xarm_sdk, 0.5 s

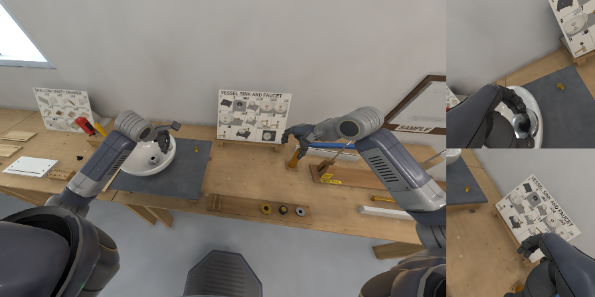R 518 -207 1103, 0 0 -100, 88 48 0, 70, tips 15 4 125, 23 89 126, 6 89 125, -10 40 66, -21 39 60. L 499 306 1067, 0 0 -100, -95 -30 0, 46, tips 15 -16 124, 24 -77 125, 6 -77 125, -10 -43 56, -22 -42 51. Base. Camera 111 10 1541, 65 8 -76, 13 -99 0
right.set_servo_cartesian([517.7, -206.9, 1103.4, -180.0, -0.2, 118.5])
right.set_gripper_position(618)
right.move_thumb(15.1, 4.4, 124.5)
right.move_index(23.4, 89.1, 125.7)
right.move_middle(6.3, 89.3, 125.0)
right.move_ring(-9.9, 40.1, 66.3)
right.move_little(-21.3, 39.3, 59.7)
left.set_servo_cartesian([498.6, 306.3, 1066.6, 179.8, -0.1, -72.7])
left.set_gripper_position(408)
left.move_thumb(14.5, -15.9, 124.4)
left.move_index(23.8, -76.6, 125.4)
left.move_middle(5.9, -77.2, 125.4)
left.move_ring(-10.0, -42.5, 55.7)
left.move_little(-21.9, -41.6, 50.7)
base.move(0.0, 0.0, 0.0)

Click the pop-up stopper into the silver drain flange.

right.set_servo_cartesian([517.7, -206.9, 1103.2, -179.9, -0.2, 118.5])
right.move_thumb(15.2, 4.2, 124.5)
right.move_index(23.4, 89.3, 125.7)
right.move_middle(6.2, 89.4, 125.0)
right.move_ring(-9.9, 40.1, 66.4)
right.move_little(-21.0, 39.5, 59.8)
left.set_servo_cartesian([526.4, 414.3, 1028.0, 179.9, 0.1, -61.7])
left.set_gripper_position(277)
left.move_thumb(17.8, -52.2, 113.9)
left.move_index(21.7, -58.1, 121.6)
left.move_middle(5.8, -58.4, 120.0)
left.move_ring(-10.5, -42.1, 55.8)
left.move_little(-21.5, -41.6, 50.7)
base.move(0.0, -0.1, 0.0)
